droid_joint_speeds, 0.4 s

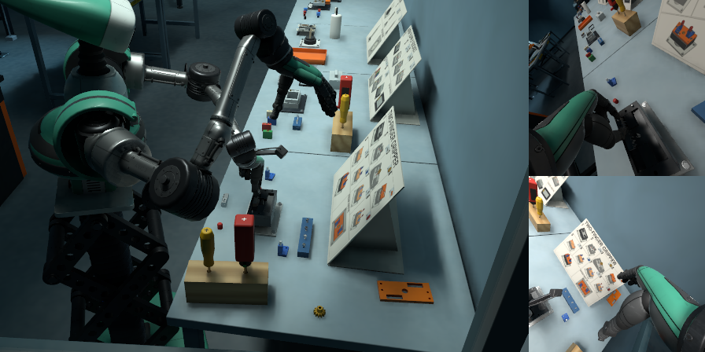R joints 94 65 -45 109 -100 104 -144, 449 -297 421, 0 0 -100, 100 1 0, 96, tips 15 -12 123, 21 106 124, 4 106 125, -13 107 122, -28 104 102. L joints 84 -4 -95 84 62 -113 152, 409 -85 78, 2 -8 -100, -44 -90 6, 8, tips 15 -30 124, 15 -63 125, 7 -43 68, -10 -40 61, -20 -38 54. Torso joints 298. Base. Camera 111 -1187 883, 23 80 -55, 96 -28 0

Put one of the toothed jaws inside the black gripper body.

[0.00, 0.00, 0.00, 0.00, 0.00, 0.00, 0.00, 0.00, 0.000, 0.000, 0.000, 0.000, 0.000, 0.000, 0.000, 0.000, 0.000, 0.000, 0.000, 0.000, 0.000, 0.000, 0.000, 0.00, 0.00, 0.00, 0.00, 0.00, 0.00, 0.00, 0.89, -0.003, 0.039, 0.010, -0.004, -0.037, 0.009, 0.000, 0.000, 0.000, 0.000, 0.000, 0.000, 0.000, 0.000, 0.000, 0.000, 0.000, 0.000, 0.000]
